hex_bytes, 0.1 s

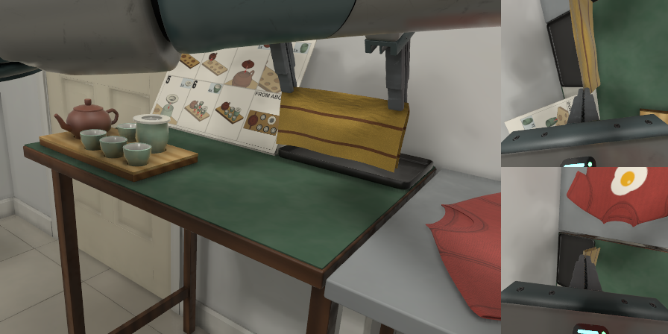R 253 106 694, 27 89 36, -55 45 -71, 3. L 81 107 825, 27 89 36, -54 45 -71, 3. Base. Camera 271, 2 32 95, 100 -6 0

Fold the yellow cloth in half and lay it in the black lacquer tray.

7FC7318948A57F07FAF5F7F873C89088B8057F1F50800800800
